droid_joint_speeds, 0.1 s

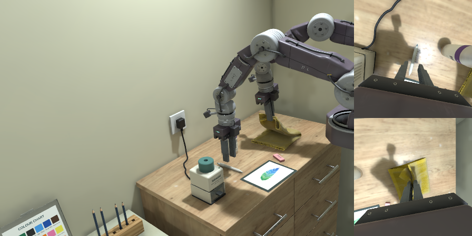R joints -23 62 68 -14 55 29, 509 -54 110, 1 -21 -98, 4 -98 21, 6. L joints 8 61 82 0 37 -5, 500 248 60, 0 0 -100, 4 -100 0, 33. Torso joints 767. Camera -308 1177 762, 70 -60 -39, -68 -72 -12

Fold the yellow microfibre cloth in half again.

[0.00, 0.00, 0.00, 0.00, 0.00, 0.00, 0.95, 0.00, 0.00, 0.00, 0.00, 0.00, 0.00, 0.70, 0.000]
